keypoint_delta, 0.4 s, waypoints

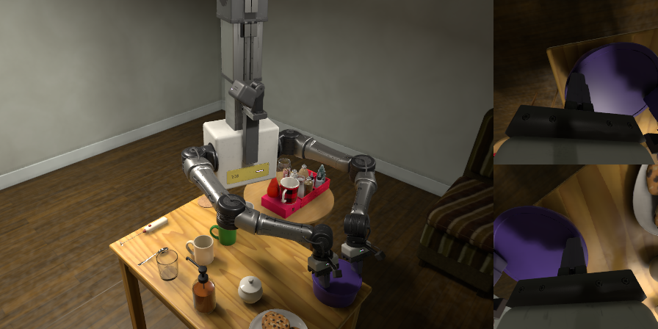R 286 1019 931, 11 97 -22, -89 0 -45, 0. L 416 1019 996, 11 97 -23, -89 -1 -45, 0. Base. Camera 1118, 1 51 86, 100 -2 0

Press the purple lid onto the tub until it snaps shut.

R495483504537501518465500482 L500483507464500481535500517 B500500500
